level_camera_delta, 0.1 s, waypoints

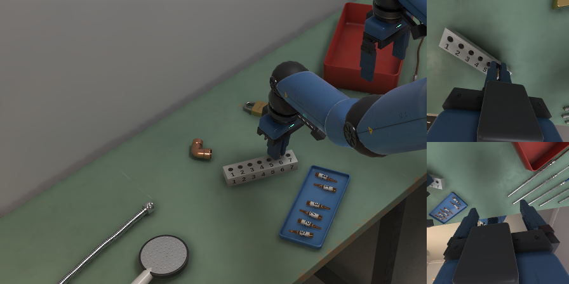R 297 953 1201, 0 100 0, 75 0 66, 94. L 64 1103 1104, -12 98 13, 75 0 66, 9. Camera 1965, -5 69 72, 100 7 0

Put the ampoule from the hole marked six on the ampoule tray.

R500500500 L500488500500500499499
